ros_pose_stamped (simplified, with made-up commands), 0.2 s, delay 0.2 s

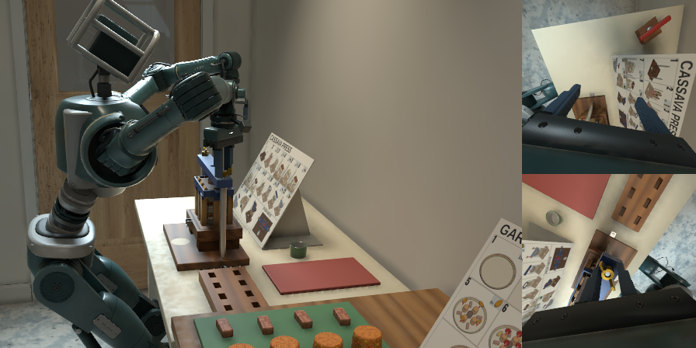R 316 -180 261, 1 -1 -100, -78 -63 0, 28. L 440 263 306, 0 0 -100, 93 -37 0, 98. Base. Camera -41 -1652 658, 29 92 -26, 96 -29 3
right_pose: {position: {x: 0.3164, y: -0.1796, z: 0.2613}, orientation: {x: 0.903, y: -0.430, z: 0.004, w: 0.002}}
right_gripper: {position: 0.0281}
left_pose: {position: {x: 0.4400, y: 0.2628, z: 0.3063}, orientation: {x: -0.829, y: -0.560, z: 0.000, w: 0.000}}
left_gripper: {position: 0.0975}
base: {forward: 0.0000, left: 0.0000, turn_left: 0.000}

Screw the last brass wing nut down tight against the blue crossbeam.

right_pose: {position: {x: 0.3157, y: -0.1804, z: 0.2781}, orientation: {x: 0.903, y: -0.429, z: 0.004, w: 0.002}}
left_pose: {position: {x: 0.4401, y: 0.2626, z: 0.3062}, orientation: {x: -0.829, y: -0.560, z: 0.000, w: 0.000}}
base: {forward: -0.0001, left: -0.0001, turn_left: 0.000}
